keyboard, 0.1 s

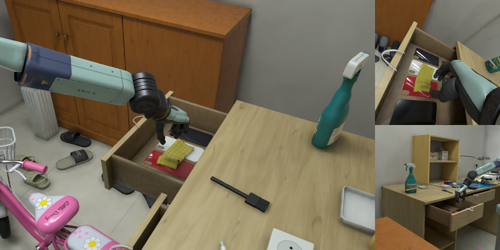R -18 602 721, -2 100 0, 67 1 74, 31, tips 15 24 125, 24 70 125, 6 70 125, -10 40 66, -21 39 60. Camera 720, 4 61 79, 100 -6 0

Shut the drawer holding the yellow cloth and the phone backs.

> a2 r6 s1 e2
